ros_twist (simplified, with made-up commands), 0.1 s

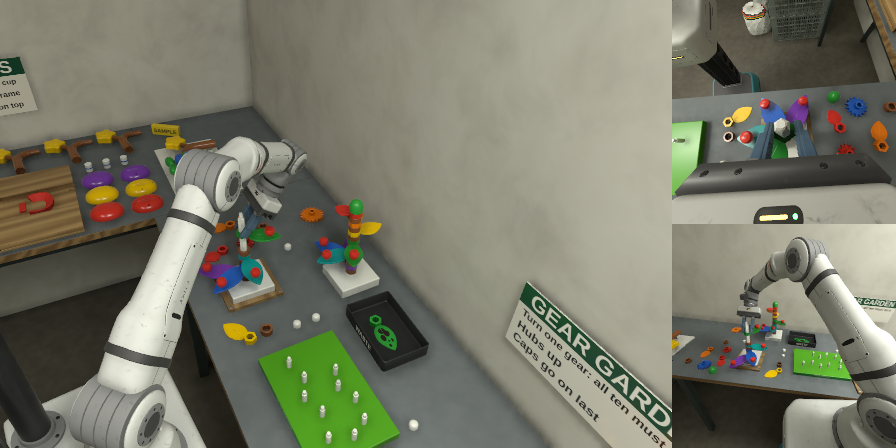R 466 408 202, -59 6 -81, 10 99 0, 28. Base. Camera 65 -543 1037, 46 63 -62, 83 -56 4

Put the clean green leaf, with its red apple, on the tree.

twist: {linear: {x: 0.000, y: -0.004, z: -0.108}, angular: {x: 0.00, y: 0.00, z: 0.00}}
gripper: {position: 0.000}
cmd_vel: {linear: {x: 0.000, y: 0.000}, angular: {z: 0.00}}
